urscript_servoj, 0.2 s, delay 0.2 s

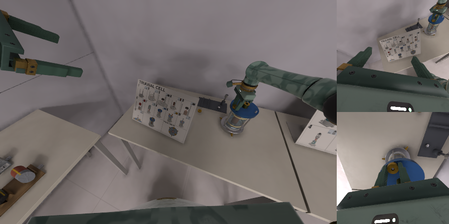R joints 86 46 -96 59 120 -95 136, 551 -410 1063, -1 0 -100, 100 -8 -1, 29. L joints 79 71 -31 134 -117 93 -25, 396 230 1412, 69 -45 -57, -71 -59 -40, 110. Torso joints 475. Base. Camera 108 -4 1512, 68 -3 -73, -4 -100 0
servoj([1.4996, 0.7998, -1.6765, 1.0271, 2.0986, -1.6538, 2.3797]) # right
rq_move(188) # right
servoj([1.3715, 1.2331, -0.5479, 2.3315, -2.0380, 1.6204, -0.4440]) # left
rq_move(0) # left
set_torso([0.475])
set_base([0.000, 0.000, 0.0000])

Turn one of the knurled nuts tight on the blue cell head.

servoj([1.5477, 0.7994, -1.7683, 1.0371, 2.1322, -1.6055, 2.8832]) # right
rq_move(254) # right
servoj([1.3689, 1.2352, -0.5465, 2.3327, -2.0366, 1.6181, -0.4436]) # left
set_base([0.000, 0.000, -0.0001])
